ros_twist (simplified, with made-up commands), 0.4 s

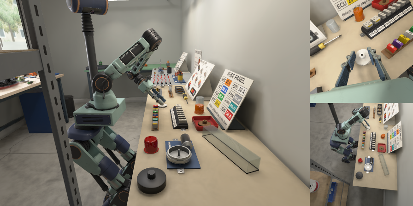R 336 245 841, 73 -24 -64, -32 -95 -1, 46. Camera 436 -971 1239, -11 94 -32, 99 11 -3

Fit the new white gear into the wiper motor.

twist: {linear: {x: -0.001, y: -0.002, z: -0.007}, angular: {x: 0.00, y: 0.00, z: 0.00}}
gripper: {position: 0.046}
